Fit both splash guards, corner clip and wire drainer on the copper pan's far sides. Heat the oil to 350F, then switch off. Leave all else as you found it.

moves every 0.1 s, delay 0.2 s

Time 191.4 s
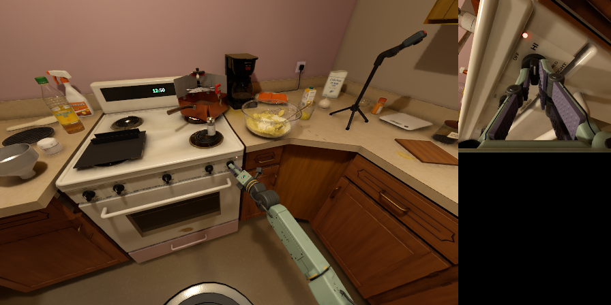C539 R506638385449513585548587515012e570636249

hold
hold
hold
hold
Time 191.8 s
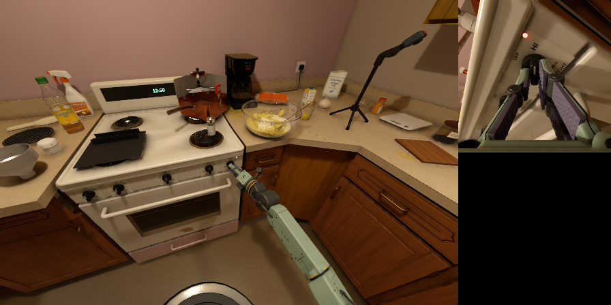C539 R506638385449513585548587515012e570636249

hold
hold
hold
hold
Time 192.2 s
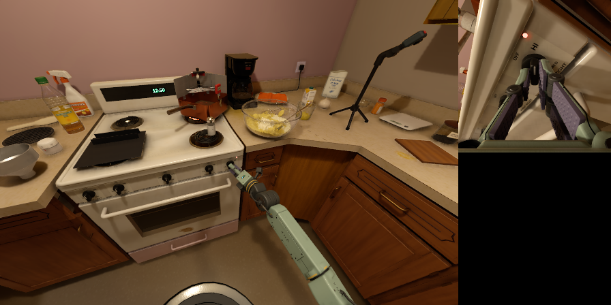C539 R506638385449513585548587515012e570636249

hold
hold
hold
hold
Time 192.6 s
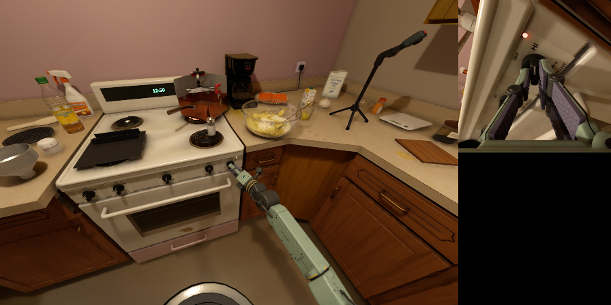C539 R506638385449513585548587515012e570636249

hold
hold
hold
hold
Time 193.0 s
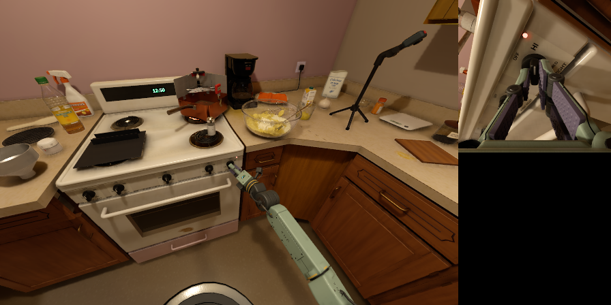C539 R506638385449513585548587515012e570636249

hold
hold
hold
hold
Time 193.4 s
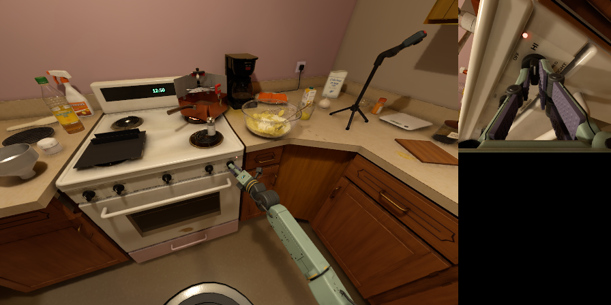C539 R506638385449513585548587515012e570636249

hold
hold
hold
hold
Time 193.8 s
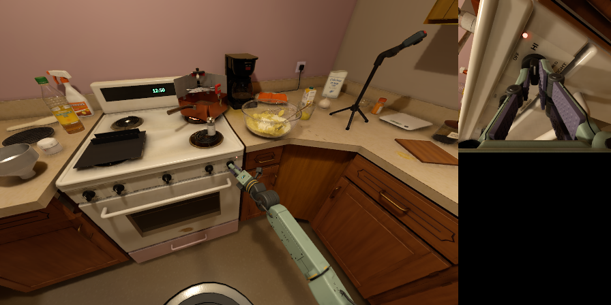C539 R506638385449513585548587515012e570636249

hold
hold
hold
hold
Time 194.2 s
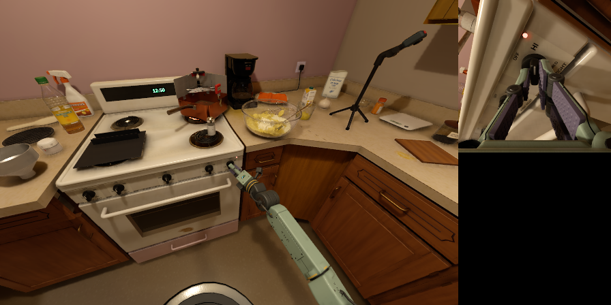C539 R506638385449513585548587515012e570636249

hold
hold
hold
hold
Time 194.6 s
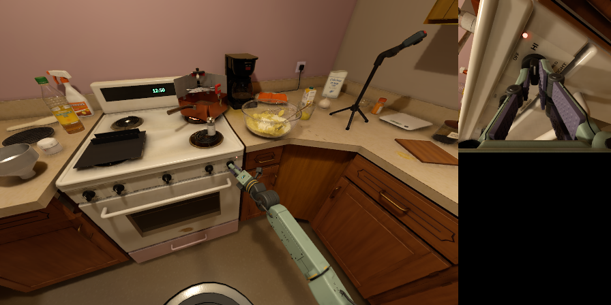C539 R506638385449513585548587515012e570636249

hold
hold
hold
hold
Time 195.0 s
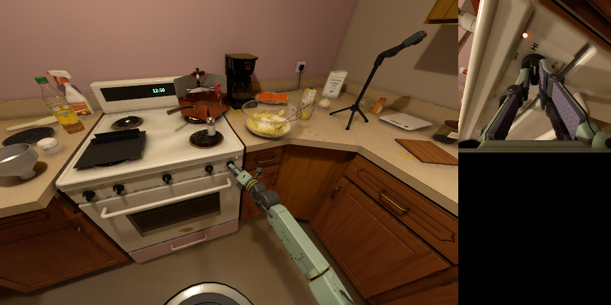C539 R506638385449513585548587515012e570636249

hold
hold
hold
hold
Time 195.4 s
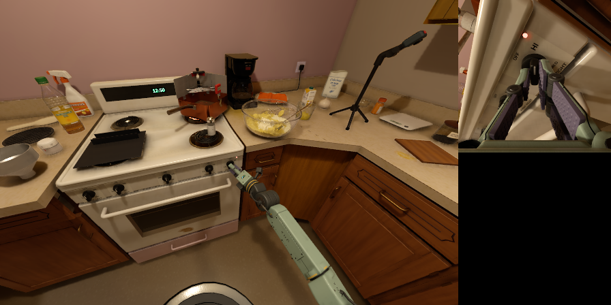C539 R506638385449513585548587515012e570636249

hold
hold
hold
hold
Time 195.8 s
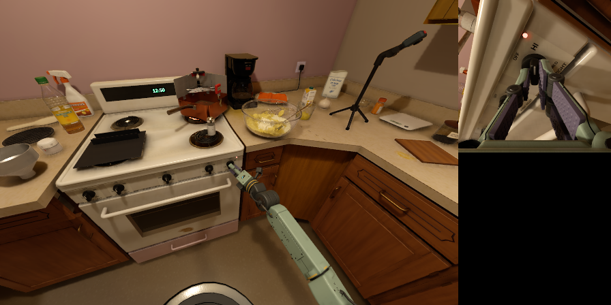C539 R506638385449513585548587515012e570636249

hold
hold
hold
hold
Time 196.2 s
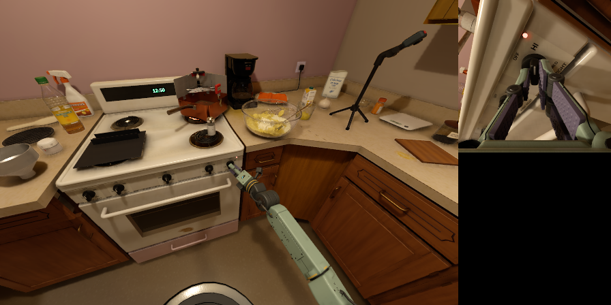C539 R506638385449513585548587515012e570636249

hold
hold
hold
hold
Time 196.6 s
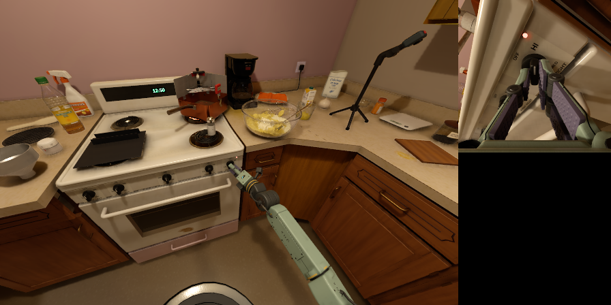C539 R506638385449513585548587515012e570636249

hold
hold
hold
hold
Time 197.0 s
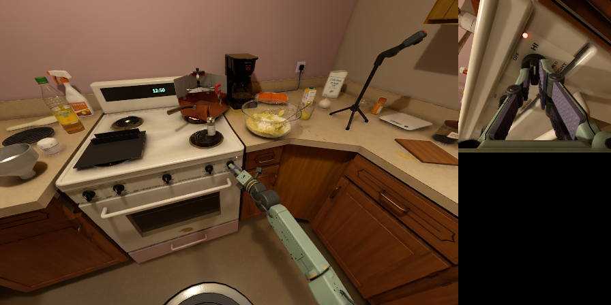C539 R506638385449513585548587515012e570636249

hold
hold
hold
hold
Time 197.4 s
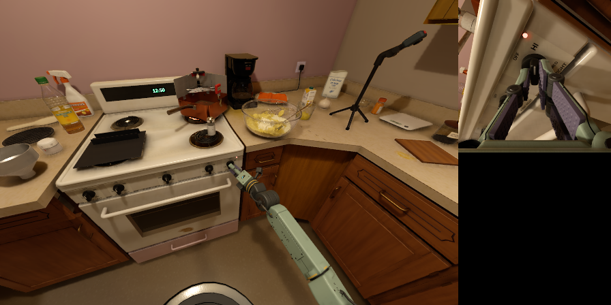C539 R506638385449513585548587515012e570636249

hold
hold
hold
hold
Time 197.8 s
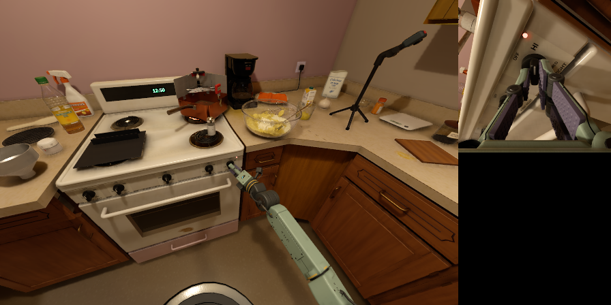C539 R506638385449513585548587515012e570636249

hold
hold
hold
hold
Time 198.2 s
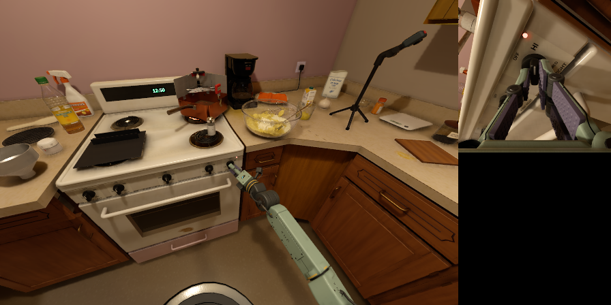C539 R506638385449513585548587515012e570636249

hold
hold
hold
hold
